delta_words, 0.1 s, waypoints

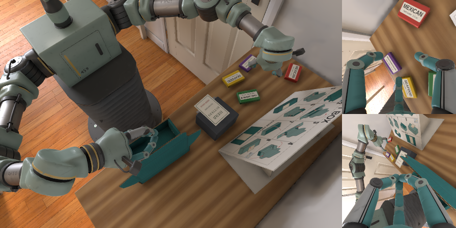R -88 521 186, 68 56 48, -46 83 -32, 0, tips 0 -7 147, 6 5 146, -7 5 147. L 334 707 545, 23 87 44, 56 25 -79, 79, tips 0 47 146, 41 -24 147, -41 -24 147. Base. Camera 804, -7 90 43, 100 7 0

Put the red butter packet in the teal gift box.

R up 1 away 1 tipaway 0t500503498i496498498m504498498 L away 1 cw 1 close 1t500501500i500500500m500501501 B553589502
